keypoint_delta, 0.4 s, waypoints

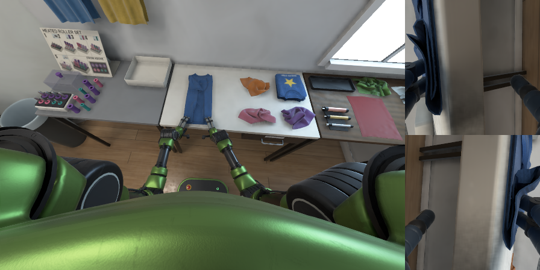R 43 854 460, -30 42 86, -14 -91 39, 91, tips 0 -54 146, 12 55 147, -12 54 147. L -117 855 467, 38 42 82, -18 91 -38, 92, tips 0 54 145, 12 -55 147, -12 -54 146. Base. Head 3 66. Camera 1600, 0 91 41, 100 0 0

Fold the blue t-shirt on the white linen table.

R499500488500496501501504498t500500500i500497500m500498500 L500500488500497501499506498t500500501i500504500m500504500
